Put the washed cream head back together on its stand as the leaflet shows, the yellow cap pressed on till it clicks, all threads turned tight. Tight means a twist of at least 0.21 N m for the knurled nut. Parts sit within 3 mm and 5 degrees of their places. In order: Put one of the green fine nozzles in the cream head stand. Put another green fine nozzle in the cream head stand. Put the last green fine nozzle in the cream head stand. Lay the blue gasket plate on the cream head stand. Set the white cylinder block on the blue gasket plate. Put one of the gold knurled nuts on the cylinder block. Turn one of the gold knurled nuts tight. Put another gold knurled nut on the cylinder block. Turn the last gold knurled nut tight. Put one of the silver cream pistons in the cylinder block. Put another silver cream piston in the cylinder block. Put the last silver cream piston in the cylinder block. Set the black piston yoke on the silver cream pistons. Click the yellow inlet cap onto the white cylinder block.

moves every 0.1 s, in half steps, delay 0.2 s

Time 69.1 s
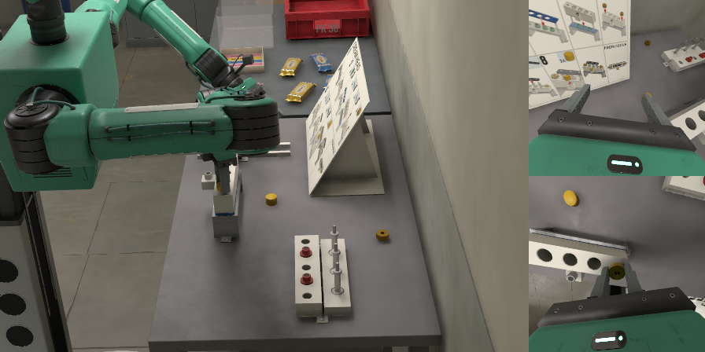C530 R466765695499600500514500401028e487681610 L495758763569560459449500414096e393685840

R497500498500604500500
R497500498500606500500e500510497
R497500498500606500500
R497500498500606500500
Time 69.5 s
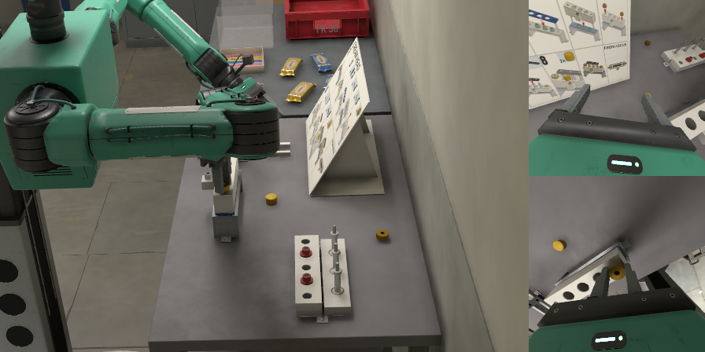C530 R466765695499600500441499419028e487683609 L495758763569560459449500414096e393685840

R497500498501606498500e501512498
R497500498500606500500
R497500498500606500500
R497500498500606500500e500514497
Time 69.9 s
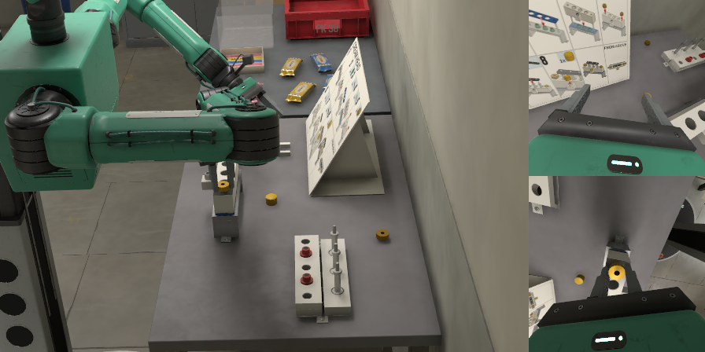C530 R466765695500600500401500484028e487685608 L495758763569560459449500414096e393685840

R498500499500606500500
R498500499500606500500e500510500
R498500499500606500500
R498500499500606500500
